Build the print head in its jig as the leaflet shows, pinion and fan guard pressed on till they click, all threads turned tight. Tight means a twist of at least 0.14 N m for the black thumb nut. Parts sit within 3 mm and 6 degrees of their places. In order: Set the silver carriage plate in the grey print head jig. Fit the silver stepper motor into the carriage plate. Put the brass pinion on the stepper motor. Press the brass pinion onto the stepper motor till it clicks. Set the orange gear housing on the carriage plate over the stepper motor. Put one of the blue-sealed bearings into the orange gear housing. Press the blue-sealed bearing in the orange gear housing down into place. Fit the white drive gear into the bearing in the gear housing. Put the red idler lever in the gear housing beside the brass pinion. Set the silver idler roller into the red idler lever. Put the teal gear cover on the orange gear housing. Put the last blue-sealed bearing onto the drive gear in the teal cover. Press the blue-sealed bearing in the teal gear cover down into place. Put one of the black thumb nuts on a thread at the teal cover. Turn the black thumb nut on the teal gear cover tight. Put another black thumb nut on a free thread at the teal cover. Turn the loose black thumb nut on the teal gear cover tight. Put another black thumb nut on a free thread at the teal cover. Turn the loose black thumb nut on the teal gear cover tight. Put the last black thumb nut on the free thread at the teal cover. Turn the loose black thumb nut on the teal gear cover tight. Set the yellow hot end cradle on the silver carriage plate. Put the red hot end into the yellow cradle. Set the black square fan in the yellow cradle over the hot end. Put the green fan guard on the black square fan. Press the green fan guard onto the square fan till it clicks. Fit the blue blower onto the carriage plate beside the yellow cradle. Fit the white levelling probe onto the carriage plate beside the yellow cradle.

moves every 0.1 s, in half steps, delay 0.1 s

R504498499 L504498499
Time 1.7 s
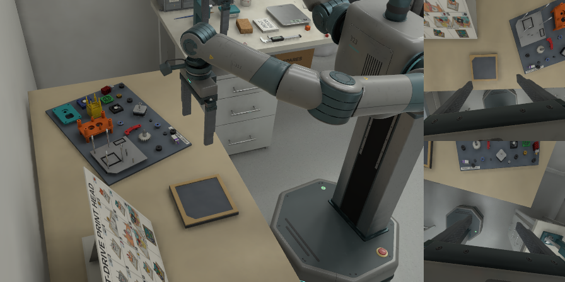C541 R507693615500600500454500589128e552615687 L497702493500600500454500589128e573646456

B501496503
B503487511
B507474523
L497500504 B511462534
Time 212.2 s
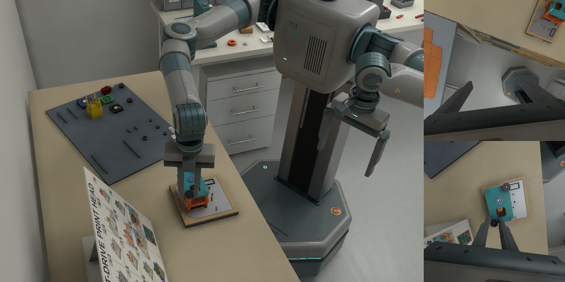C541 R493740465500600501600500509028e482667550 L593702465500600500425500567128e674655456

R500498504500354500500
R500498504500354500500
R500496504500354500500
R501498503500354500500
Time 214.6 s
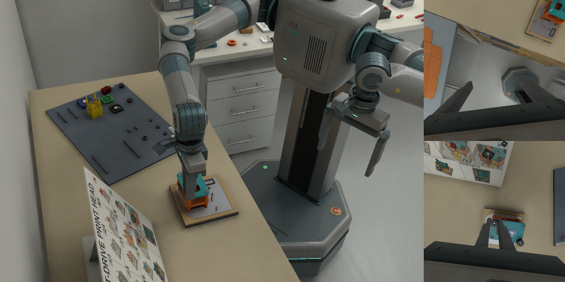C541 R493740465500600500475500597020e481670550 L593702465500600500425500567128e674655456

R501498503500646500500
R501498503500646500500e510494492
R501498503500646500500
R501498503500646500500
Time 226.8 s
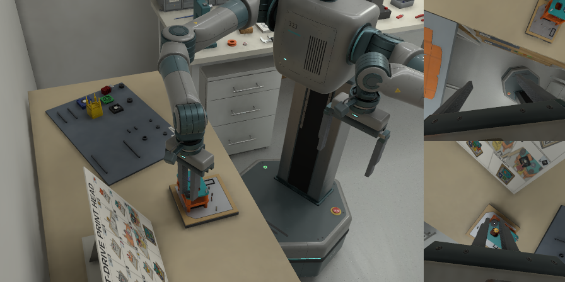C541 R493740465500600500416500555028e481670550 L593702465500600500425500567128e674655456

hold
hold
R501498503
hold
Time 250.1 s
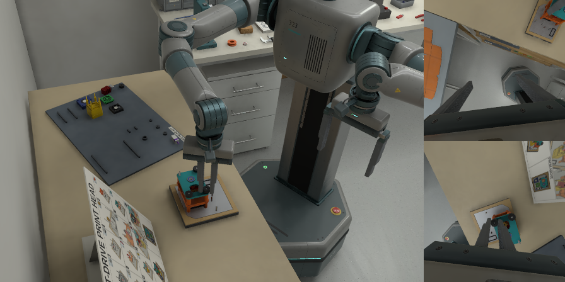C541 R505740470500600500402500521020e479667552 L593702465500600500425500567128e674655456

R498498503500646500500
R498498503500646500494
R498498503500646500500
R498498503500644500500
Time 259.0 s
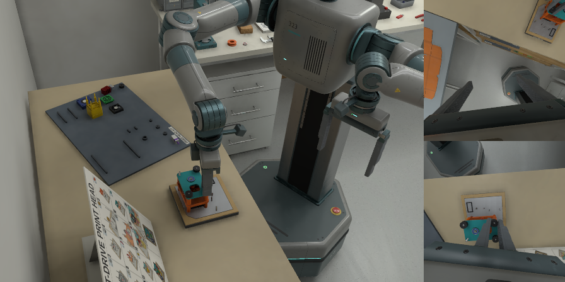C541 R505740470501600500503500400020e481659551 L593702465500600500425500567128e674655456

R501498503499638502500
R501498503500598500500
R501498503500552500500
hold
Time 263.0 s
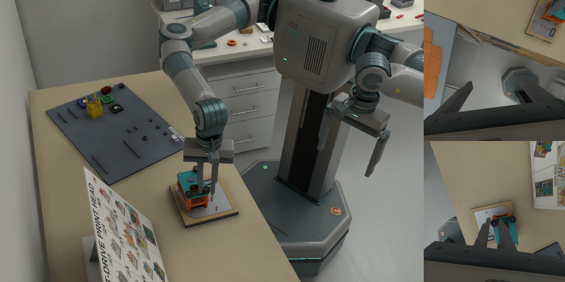C541 R505740470500600499400500505020e479669552 L593702465500600500425500567128e674655456

R501498503500642500500
R500498504500646500494
R500498504500646500500
R500498504498646499500
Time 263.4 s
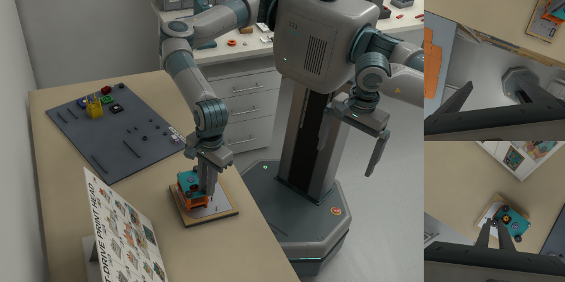C541 R505740470499600500434500575020e480667551 L593702465500600500425500567128e674655456

R500496504498644499500
R501498503498644499500
R501498503500644500500
R501496503500646500500
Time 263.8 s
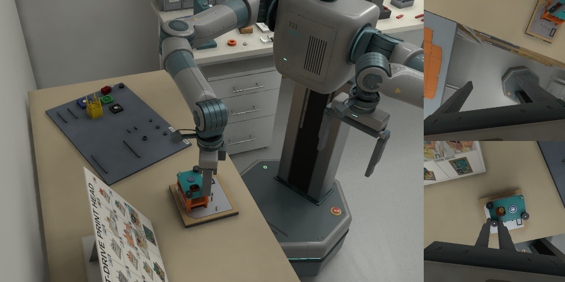C541 R505740470500600500512500599020e480666551 L593702465500600500425500567128e674655456

R501496503500646500500
R501496503500646500500
R501496503500646500500
R501496503500644500500
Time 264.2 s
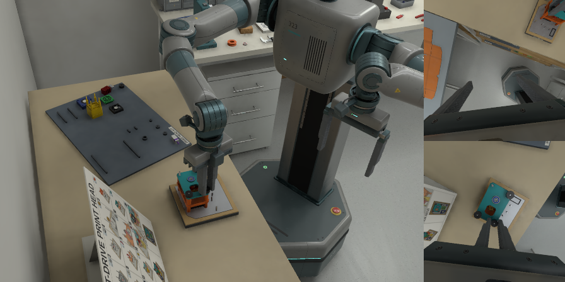C541 R505740470500600501583500556020e480665551 L593702465500600500425500567128e674655456

R501496503500644500500
R501496503499644502500e507488497
R501496503499646502500
R500496504499646502500
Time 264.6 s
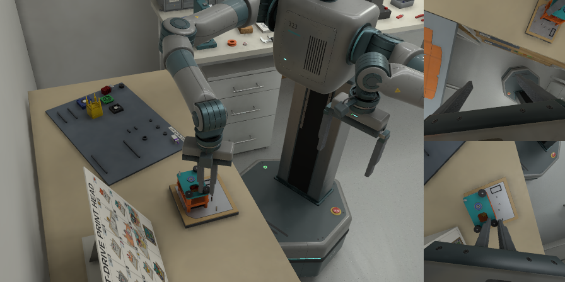C541 R505740470501600501597500475020e480664551 L593702465500600500425500567128e674655456

R500496504500646500500
R500496504500646500500
R500496504500644500500
R501498503500644500500
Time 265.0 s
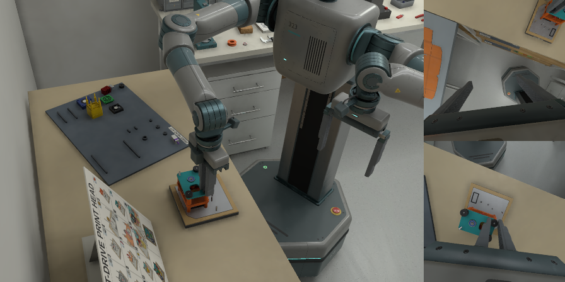C541 R505740470501600500544500410020e480662551 L593702465500600500425500567128e674655456

R501498503500644500500
R501496503500646500500e510482495
R499496502500638500500
R499496502500598500500
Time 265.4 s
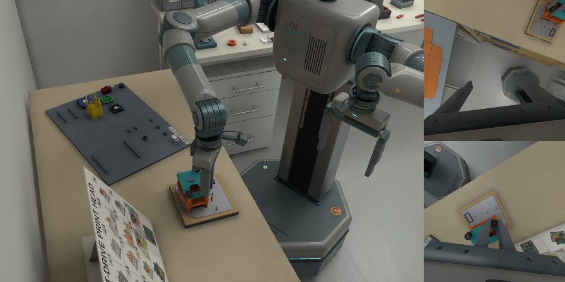C541 R505740470501600500462500407020e481659551 L593702465500600500425500567128e674655456

R501496503500552500500
hold
hold
hold
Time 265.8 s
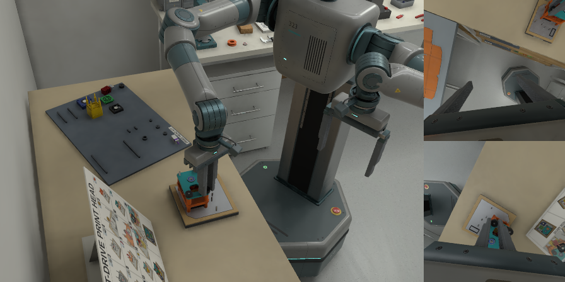C541 R505740470501600500427500432020e481657551 L593702465500600500425500567128e674655456

hold
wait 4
R501494503500454500510
R501494503500406500508
R500496504500368500500
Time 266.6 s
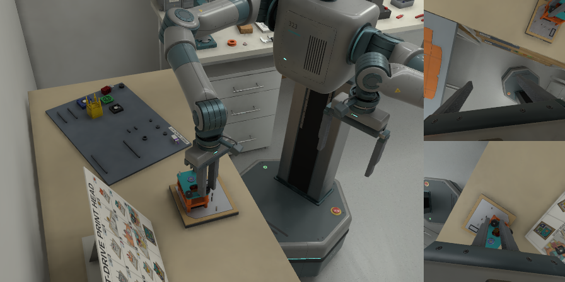C541 R505740470501600500436500424030e481657551 L593702465500600500425500567128e674655456

R499500506500358500500
R500500504500356500500
R500498504500354500500
R501498503500354500500
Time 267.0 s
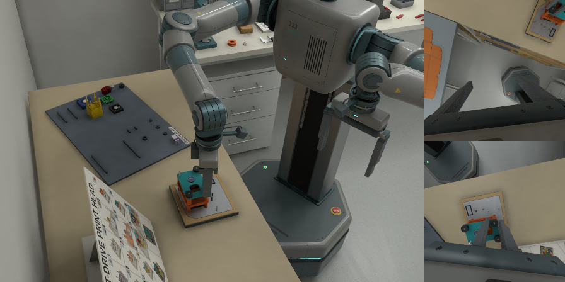C541 R505740470501600500512500401028e481660551 L593702465500600500425500567128e674655456

R501498503500354500500
R501498503500356500500
R500498504500356500500
R501498503498356499500
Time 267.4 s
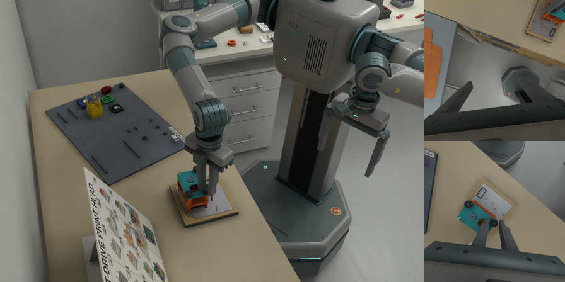C541 R505740470500600501583500444028e481663551 L593702465500600500425500567128e674655456

R499498502498354499500
R501498503500354500500
R500498504500354500500
R501498503500356500500
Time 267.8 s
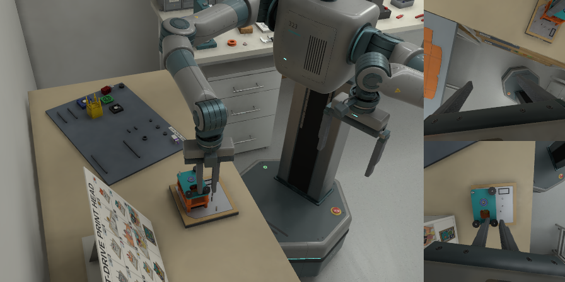C541 R505740470500600501597500526028e480665551 L593702465500600500425500567128e674655456

R501498503500356500500
R499498502500354500500
R499498502500354500500
R498498503500354500500
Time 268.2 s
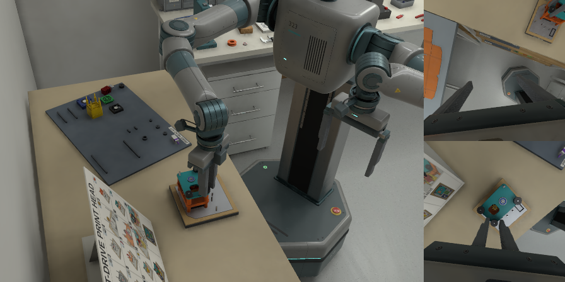C541 R505740470500600500544500590028e480666551 L593702465500600500425500567128e674655456

R500498504500356500500
R500498504500356500500
R501498503500356500500
R501498503500354500500
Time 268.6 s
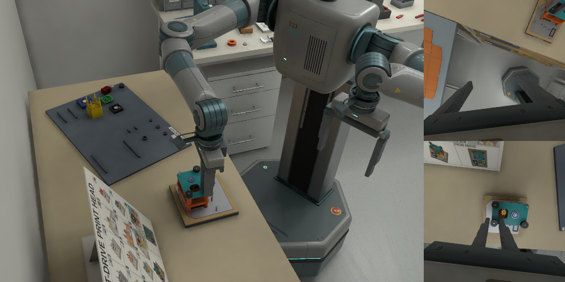C541 R505740470500600500462500593028e479667552 L593702465500600500425500567128e674655456

R501498503500354500500
R501498503500354500500
R501498503500364500500
R501498503500402500500
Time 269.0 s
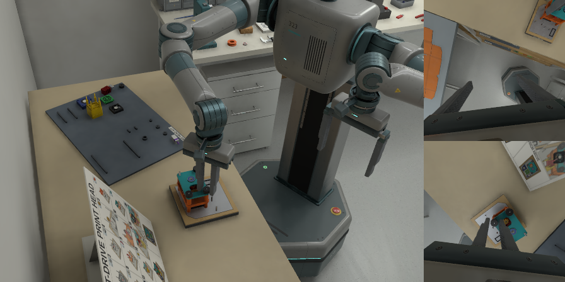C541 R505740470500600500405500532028e479669552 L593702465500600500425500567128e674655456

hold
hold
hold
hold
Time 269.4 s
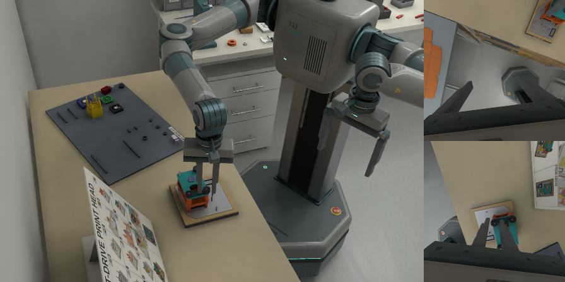C541 R505740470500600500400500501028e479669552 L593702465500600500425500567128e674655456

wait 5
R499500502500546500472
R499500502500594500500e507492497
R498498503499632502500
R500498504499642502500
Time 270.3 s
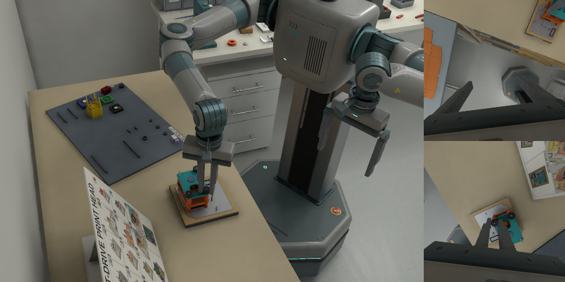C541 R505740470500600500405500531020e479669552 L593702465500600500425500567128e674655456

R500498504500644500500
R500498504500646500500
R500498504500646500500
R500498504500646500500
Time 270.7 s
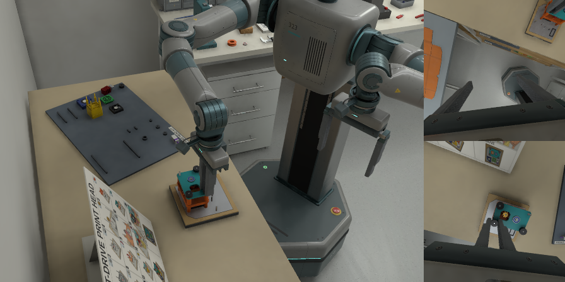C541 R505740470500600500460500592020e480667551 L593702465500600500425500567128e674656456

R500498504500644500500
R500498504500644500500
R500498504500644500500
R500498504500646500500
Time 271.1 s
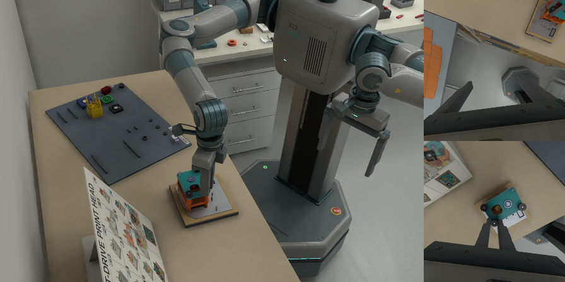C541 R505740470500600501543500590020e480666551 L593702465500600500425500567128e674656456

R500498504500646500500
R500498504500646500500
R500498504500646500500
R500498504500646500500
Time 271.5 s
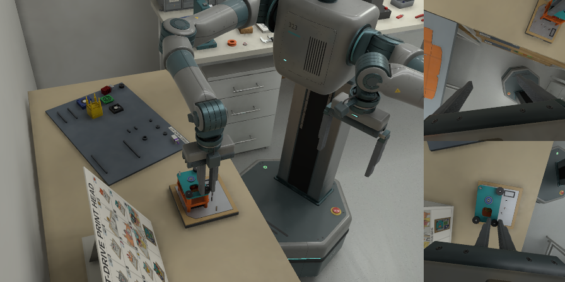C541 R505740470500600501596500527020e480665551 L593702465500600500425500567128e674656456

R500498504500644500500
R500498504500644500500
R500498504500644500500
R501498503500646500500
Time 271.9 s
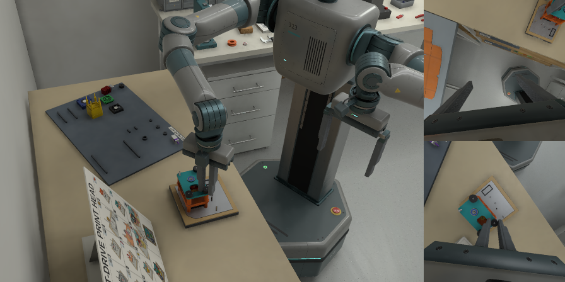C541 R505740470501600500584500446020e480663551 L593702465500600500425500567128e674656456

R501498503500646500500
R501498503500646500500
R501498503500646500500
R500498504500648500500e508482495
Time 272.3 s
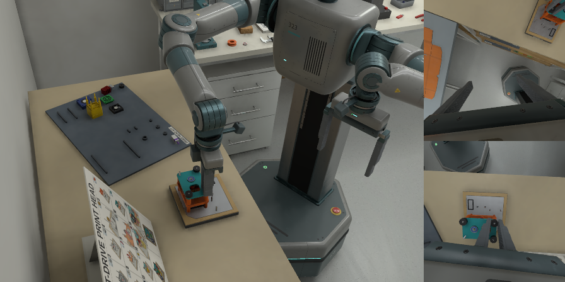C541 R505740470501600500515500401020e480662551 L593702465500600500425500567128e674656456

R500498504500648500500
R498498503500640500500
R500498504500602500500
R500498504
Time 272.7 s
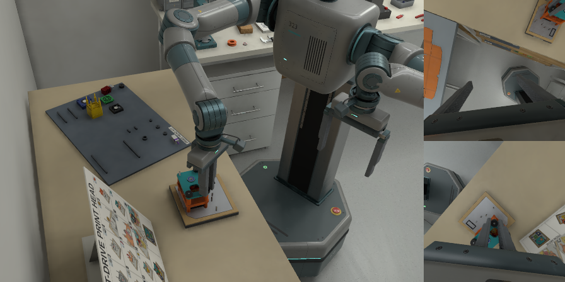C541 R505740470500600499438500422020e481658551 L593702465500600500425500567128e674655456

hold
hold
hold
R500498504500502500513
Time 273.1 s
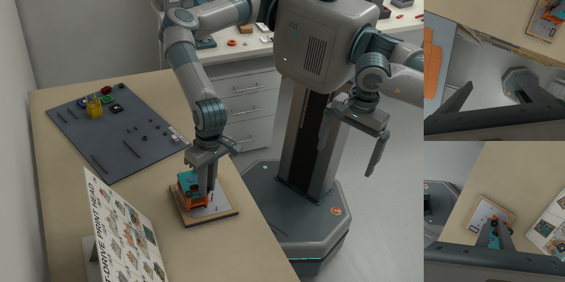C541 R505740470500600499427500431019e481657551 L593702465500600500425500567128e674655456

hold
hold
hold
R501496503
R501488503
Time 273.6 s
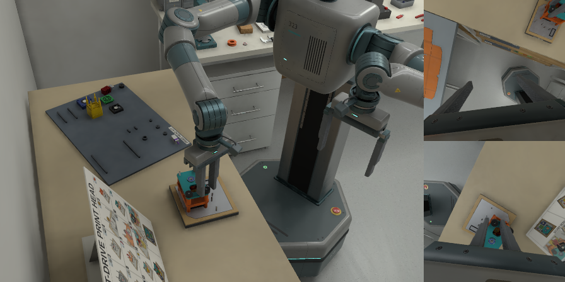C541 R505740470500600499427500432032e481657551 L593702465500600500425500567128e674655456

R501478503
R501470503
R499470506500498500500
R490478520500488500500
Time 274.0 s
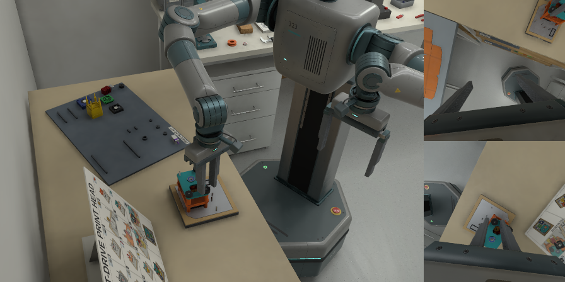C541 R505737470500600499427500432032e481656552 L593702465500600500425500567128e674655456

R479488541500474500500
R457494577500446500500
R438496612500422500500
R422496640500402500500
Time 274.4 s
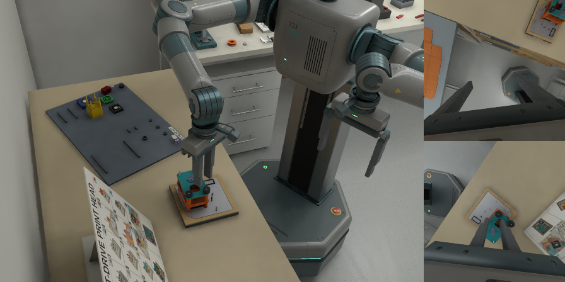C541 R501735478500600499441499419032e476654556 L593702465500600500425500567128e674655456

R417498653501392498500
R415498657503388499500
R414498658503388499500
R414498658502388501500
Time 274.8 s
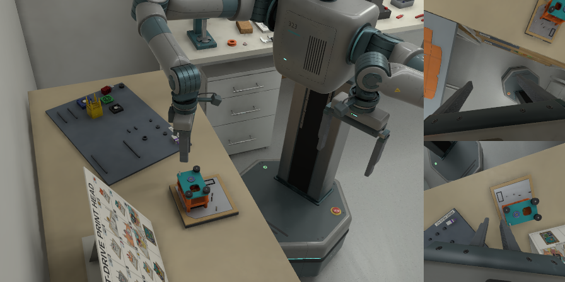C541 R486735502500600499500499400032e458653579 L593702466500600500425500567128e674655456

R415498659502388501500e434512656
R414500658502388501500e445512661
R414500658503388499500e456516661
R414500658503388499500e468520661
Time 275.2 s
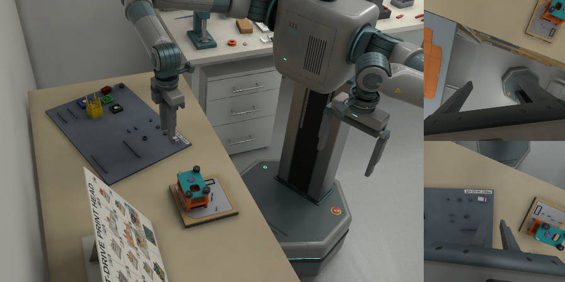C541 R472735529500600499561499421032e445655606 L593702465500600500425500567128e674655456

R415500657503388499500e478522668
R416498655502390501500e490522663
R418498651502392501500e501526658
R420498648502394501500e511524653
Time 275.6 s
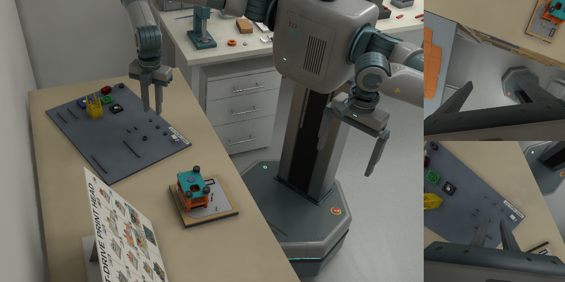C541 R457735555500600500597500474032e441658635 L593702466500600500425500567128e674655456

R422500645502396501500e521522645
R421502642502396501500
R422504640502396501500
R422516640502398501500
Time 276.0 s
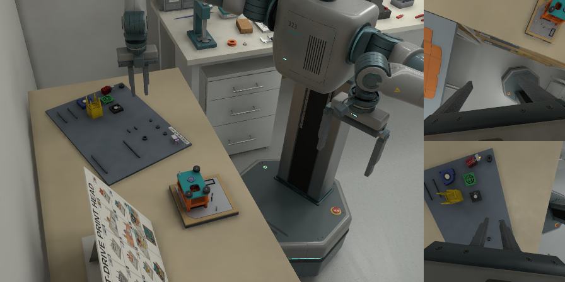C541 R443735579500600500594500534032e444662662 L593702466500600500425500567128e674655456

R425532637502400501500
R426550638502402501500
R426560638502402501500
R432562629502406501500
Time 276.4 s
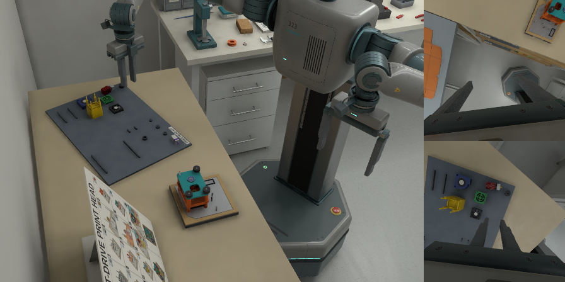C541 R430741603500600500559500580032e451669683 L592702466500600500425500567128e674655456

R444552606502422501500
R461536575502444501500
R477518540502468501500
hold
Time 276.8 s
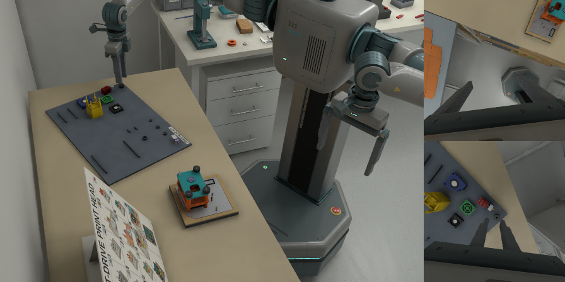C541 R421750620500600500520500598032e458673695 L592702466500600500425500567128e674655456

hold
R502498501
hold
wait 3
R504498498
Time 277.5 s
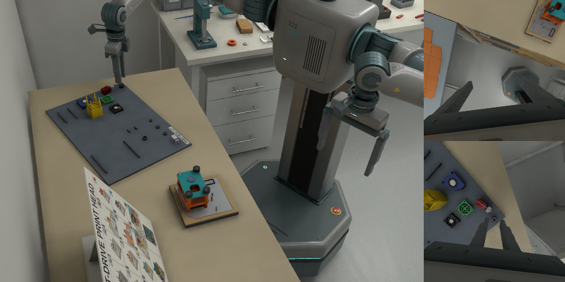C541 R420750621500600500517500599032e459674696 L592702466500600500425500567128e674655456

hold
hold
hold
R504504500e498488496
R503512502
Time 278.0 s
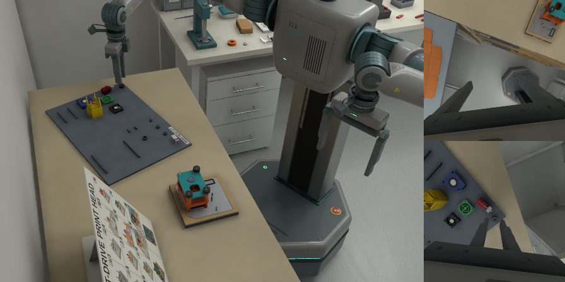C541 R420750620500600500517500599032e459674696 L592702466500600500425500567128e674655456

R503524502
R503534502
R503536502
R502530501
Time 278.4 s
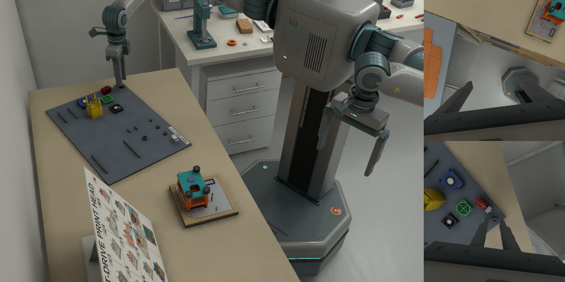C541 R421754621500600500517500599032e458672695 L592702466500600500425500567128e674654456

R502520501
R503510499
hold
hold
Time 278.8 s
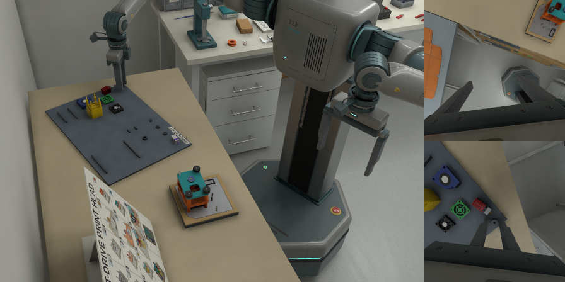C541 R421759621500600500517500599032e458673695 L592702466500600500425500567128e674654456

R502498501
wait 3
R502498501499500502468
hold
hold
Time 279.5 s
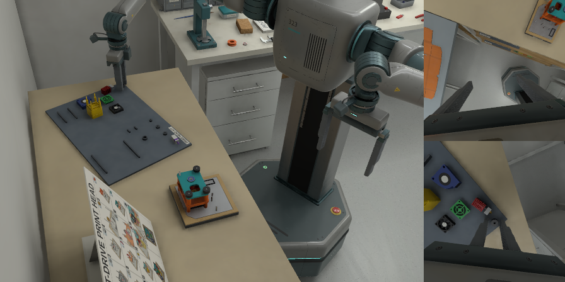C541 R421759621500600500517500599021e458673695 L592702466500600500425500567128e674654456

R502498501500500500500
R503496499
R506486490500498500500
R513470475500492500500
R529438438500482500500
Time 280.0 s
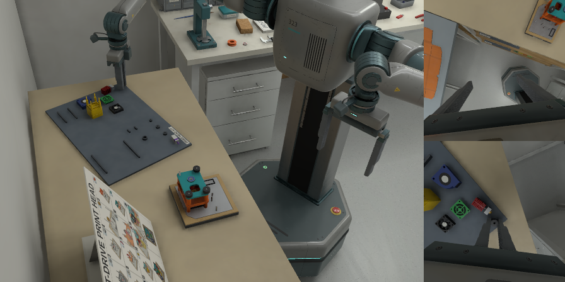C541 R421758620500600500517500599020e458673695 L592702466500600500425500567128e674654456

R547408402500474500500
R562388369500464500500
R571388351500460500500e444462390
R575408344501456498500e442456370
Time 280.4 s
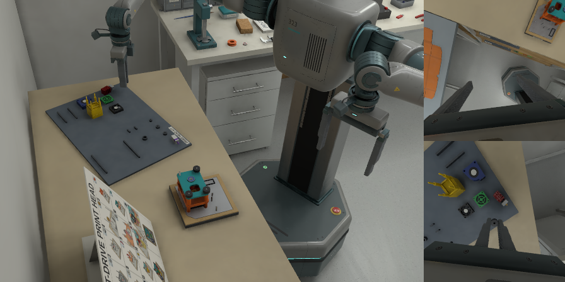C541 R427746607499600500504500600020e454671687 L592702466500600500425500567128e674654456

R577436341501456498500e445456353
R576464343500456500500e453468348
R577484341500456500500e462472342
R577494341498456499500
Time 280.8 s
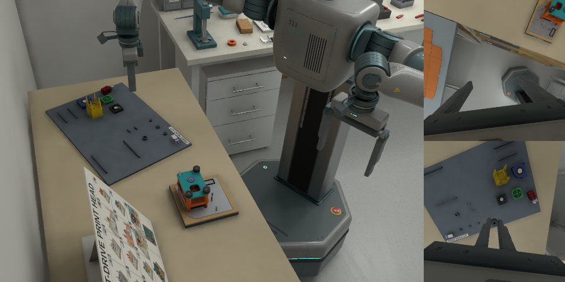C541 R439733580499600501478499598020e444663664 L592702466500600500425500567128e674655456

R577498341498456499500
R575498342497456501500
R577498341497456501500e504488331
R577500341497456501500
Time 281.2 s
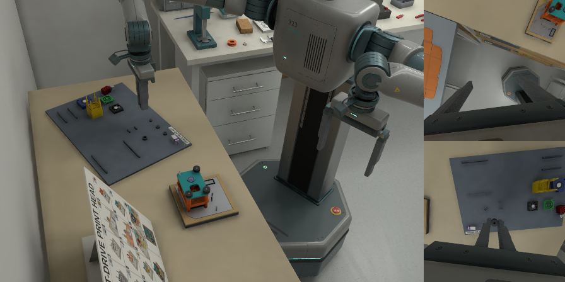C541 R452733553500600501453499589020e440660636 L592702466500600500425500567128e674654456

R576498343498456499500
R576498343498456499500
R575498342498456499500
R575498342497456501500e560504339
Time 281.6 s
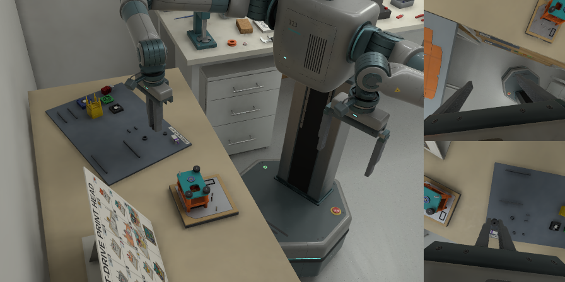C541 R465733525500600501432500573020e444659607 L593702465500600500425500567128e674654456

R573498345497458501500e571502344
R569498355497460501500
R562498369497464501500
R547498402497472501500
